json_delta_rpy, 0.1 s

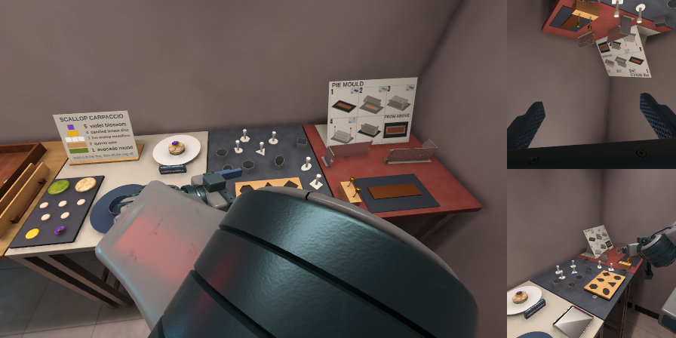R 320 203 323, 61 -73 -29, 73 67 -15, 110. Base. Camera 2 159 716, 69 8 -72, 12 -99 0

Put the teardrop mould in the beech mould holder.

{"base": {"forward": 19.8, "left": 0.4, "turn_left": 2.9}}
